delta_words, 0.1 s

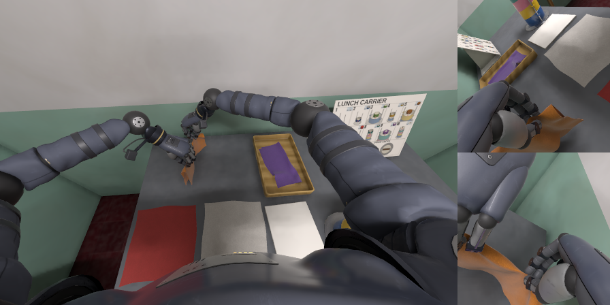R -158 519 458, 0 100 0, -99 0 13, 0, tips 16 41 123, 21 55 125, 4 55 125, -12 50 122, -28 52 109. L -175 519 317, 4 100 0, -99 4 13, 0, tips 15 -46 122, 21 -58 125, 4 -57 124, -12 -55 122, -28 -57 109. Base. Head -9 54. Camera 657, 0 81 58, 100 0 0

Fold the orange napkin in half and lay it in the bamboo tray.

R left 1 near 1t500511496i499492497m500496498r500500500l500501500 L near 1t502492496i500508497m500501500r500500500l500500500 B500500454 E500499
